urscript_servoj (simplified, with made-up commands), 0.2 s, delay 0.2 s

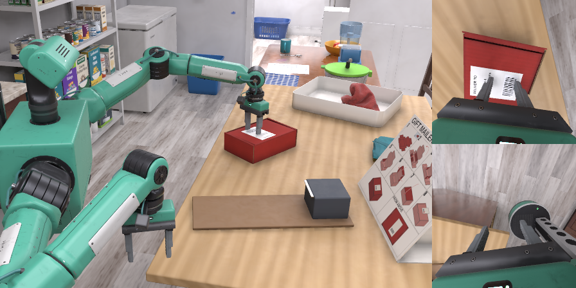R joints 147 91 -117 135 -68 111 -46, 328 -406 163, -1 0 -100, -100 -8 1, 72. L joints 113 41 -124 62 -66 83 49, 727 421 90, 0 0 -100, -56 83 1, 48. Torso joints 527. Base. Camera 354 -1291 838, 12 90 -42, 99 -13 1
right: servoj([2.5731, 1.5830, -2.0478, 2.3580, -1.1873, 1.9427, -0.8041])
right: rq_move(89)
left: servoj([1.9754, 0.7098, -2.1632, 1.0894, -1.1550, 1.4441, 0.8553])
left: rq_move(144)
set_torso([0.527])
set_base([0.000, 0.000, 0.0000])

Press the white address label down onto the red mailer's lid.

right: servoj([2.5721, 1.5810, -2.0488, 2.3569, -1.1884, 1.9408, -0.8044])
left: servoj([1.9757, 0.7232, -2.1623, 1.1071, -1.1614, 1.4423, 0.8597])
set_base([0.000, 0.000, -0.0001])
